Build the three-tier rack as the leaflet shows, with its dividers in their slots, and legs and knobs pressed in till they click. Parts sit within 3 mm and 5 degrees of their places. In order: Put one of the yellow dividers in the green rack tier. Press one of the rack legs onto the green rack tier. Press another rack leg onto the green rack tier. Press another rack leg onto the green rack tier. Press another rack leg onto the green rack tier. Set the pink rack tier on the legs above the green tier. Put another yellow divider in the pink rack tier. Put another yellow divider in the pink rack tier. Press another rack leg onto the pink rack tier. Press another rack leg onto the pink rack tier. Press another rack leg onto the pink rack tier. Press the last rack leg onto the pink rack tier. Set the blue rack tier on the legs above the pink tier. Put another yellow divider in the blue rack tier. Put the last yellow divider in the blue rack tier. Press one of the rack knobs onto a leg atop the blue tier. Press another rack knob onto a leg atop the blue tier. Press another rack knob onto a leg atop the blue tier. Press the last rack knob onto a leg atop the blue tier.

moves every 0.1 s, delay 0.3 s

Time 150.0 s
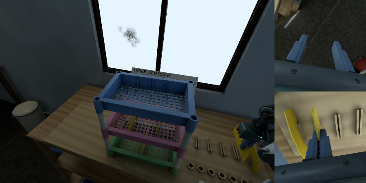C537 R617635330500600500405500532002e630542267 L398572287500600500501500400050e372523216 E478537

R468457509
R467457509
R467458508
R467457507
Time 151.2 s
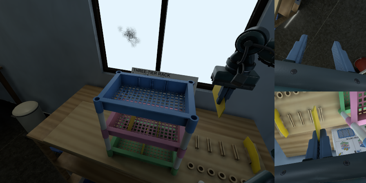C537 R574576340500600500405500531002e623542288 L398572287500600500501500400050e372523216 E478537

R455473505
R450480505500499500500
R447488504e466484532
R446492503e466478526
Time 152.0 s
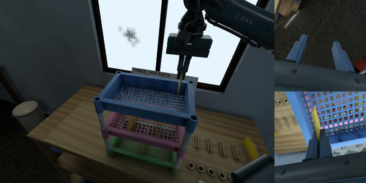C537 R532557344501600499404501529002e596528317 L398572287500600500501500400050e372523216 E478537

R448494499500499501500e455488515
R451494499
R462496499
R475498500
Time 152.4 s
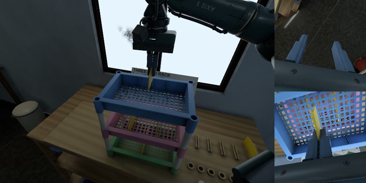C537 R509554344500600500404500528002e577520324 L398572287500600500501500400050e372523216 E478537

R488498500500500500500
R497499500
hold
hold
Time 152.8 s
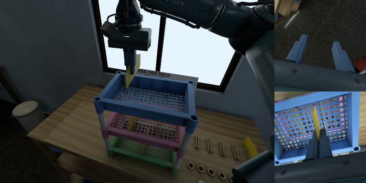C537 R496553344500600500404500528002e566518326 L398573287500600500501500400050e372523216 E478537

hold
R500506500
R499512500
R499518501
R499522501
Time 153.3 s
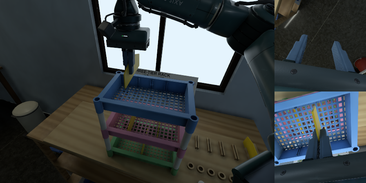C537 R496553344500600500404500527002e566518327 L398573287500600500501500400050e372523216 E478537

R499521501
R499517500
R500514500
R500511500
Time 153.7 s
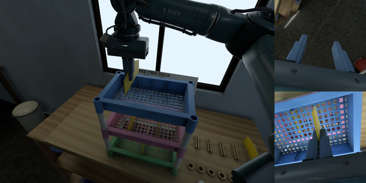C537 R496561345500600500404500527002e567522328 L398573287500600500501500400050e372523216 E478537

R500510500
R500510500
R500511500
R500512500
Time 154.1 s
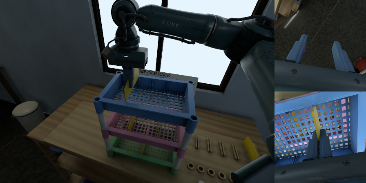C537 R496567345500600500404500527002e567525328 L398573287500600500501500400050e372523216 E478537

R500516500
R500520500e502507501
R500517500e503504500
R500512499
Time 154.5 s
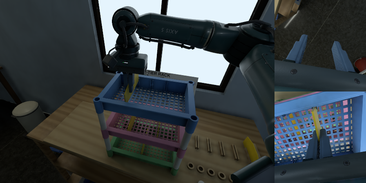C537 R496572345500600500404500528002e568528329 L398573287500600500501500400050e372523216 E478537

R500506500
R500502500
hold
hold
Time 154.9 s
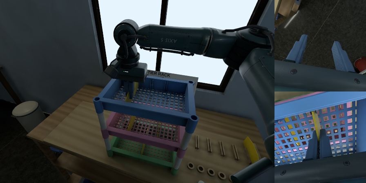C537 R496579345500600500404500527002e568529329 L398572287500600500501500400050e372523216 E478537

R500501500500500500514
hold
hold
hold
R500498500
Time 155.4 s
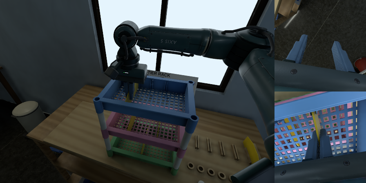C537 R496579345500600500404500527012e568529329 L398572287500600500501500400050e372523216 E478537

R500495500
R500490500
R500485500
R500481500
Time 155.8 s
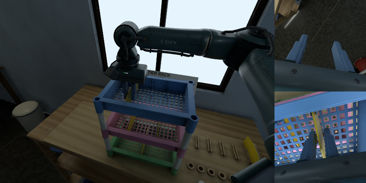C537 R496579345500600500404500528016e568529329 L398572287500600500501500400050e372523216 E478537

R500478500
R503479501500500500534
R509483504
R519489509
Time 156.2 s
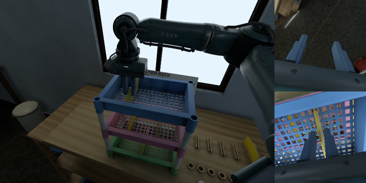C537 R496571345500600500404500528016e568526328 L398572287500600500501500400050e372523216 E478537

R531496514
R541501518
R546503520
R548502520e534505487
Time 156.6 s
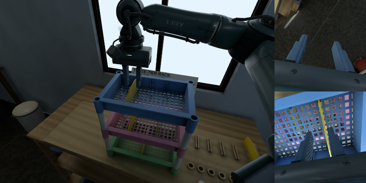C537 R502565347500600500404500528038e574525327 L398572287500600500501500400050e372523216 E478537

R549502519500501500500e534505485
R550502515e532506484
R551502512
R552502509
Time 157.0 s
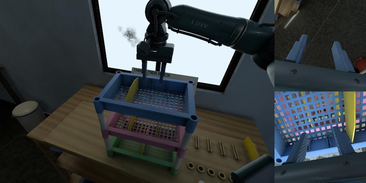C537 R522566356500600500404500528050e589528321 L398572287500600500501500400050e372523216 E478537

R552502505
R552503503
R552503503500501499500
R552506501
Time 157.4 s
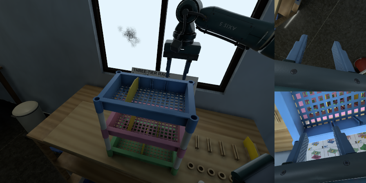C537 R545567360499600500404499528050e603531313 L398572287500600500501500400050e372523216 E478537

R551511498
R547517494500501500500
R544524491
R540531488
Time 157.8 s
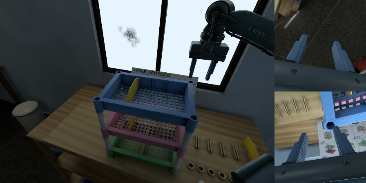C537 R571570360500600500404500529050e613536303 L398572287500600500501500400050e372523216 E478537

R536534486
R534536484
R533536482
R533536479500501500500
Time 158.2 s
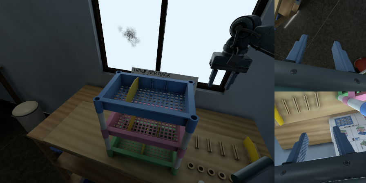C537 R589583355500600500405500530050e622541290 L398572287500600500501500400050e372523216 E478537

R531534477
R530533475e509508467 Le500499500
R529533473e507510467
R528533472
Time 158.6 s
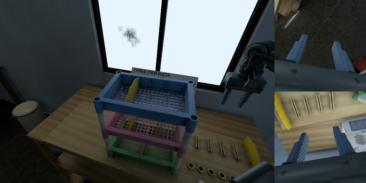C537 R602597347500600500405500531050e628544276 L398572287500600500501500400050e372523216 E478537

R528533471
R527531471500501500500
R527530473
R523526478e500504481
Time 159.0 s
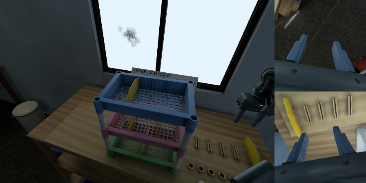C537 R615612335500600500405500531050e630547261 L398572287500600500501500400050e372523216 E478537

R516519483
R509510490
R504504496
hold
